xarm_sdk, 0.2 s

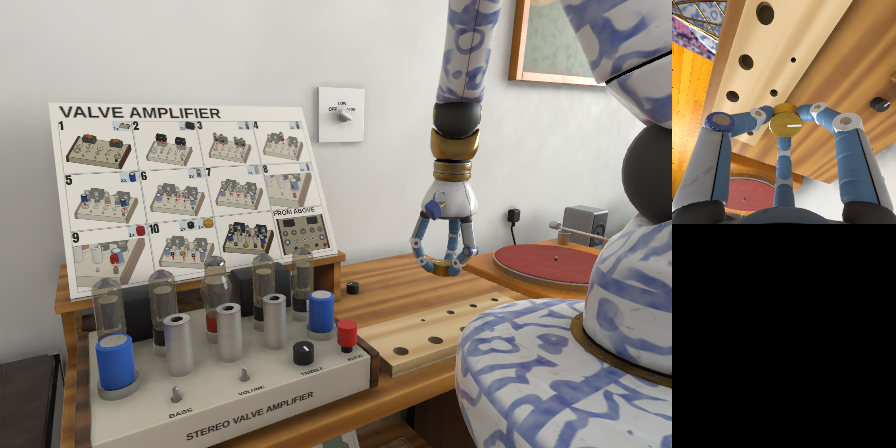R 422 -49 903, 1 -1 -100, 100 1 1, 29, tips 0 -21 145, 20 13 145, -20 12 146. Base. Camera -84 456 1151, 84 -48 -25, -49 -87 1
arm.set_servo_cartesian([422.0, -49.0, 903.1, 179.5, 0.3, 90.5])
arm.set_gripper_position(173)
arm.move_thumb(0.0, -20.6, 145.0)
arm.move_index(20.0, 12.9, 145.3)
arm.move_middle(-19.7, 11.8, 145.6)
base.move(0.0, 0.0, 0.0)

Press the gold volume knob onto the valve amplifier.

arm.set_servo_cartesian([403.2, 0.7, 911.8, 179.7, 0.2, 112.6])
arm.set_gripper_position(83)
arm.move_thumb(0.0, 5.9, 129.2)
arm.move_index(-14.7, -7.7, 118.5)
arm.move_middle(15.2, -8.3, 118.7)
base.move(0.1, 0.1, 0.0)
